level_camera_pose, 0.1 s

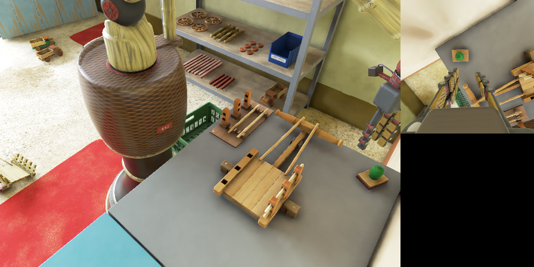R 461 549 527, 2 100 0, -92 1 -40, 45. Base. Camera 689, 0 71 71, 100 0 0
R615637382502600500408501460045 B500500500

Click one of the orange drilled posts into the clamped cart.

R604635390501600500411500455036
